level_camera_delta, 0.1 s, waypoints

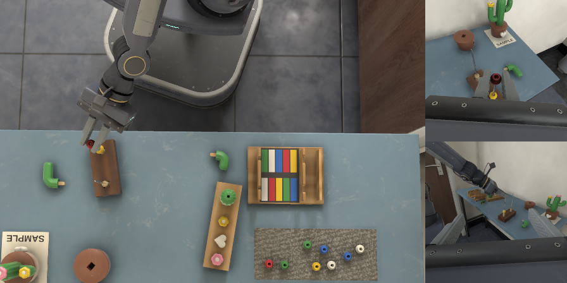R -518 1157 447, 77 11 -63, -63 -11 -77, 110. L -262 1264 166, -45 55 -70, -84 0 54, 19. Base. Camera 1434, 0 99 13, 100 0 0

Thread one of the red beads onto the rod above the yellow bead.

R500500500500500500500 L500513500500499500496 B500500500
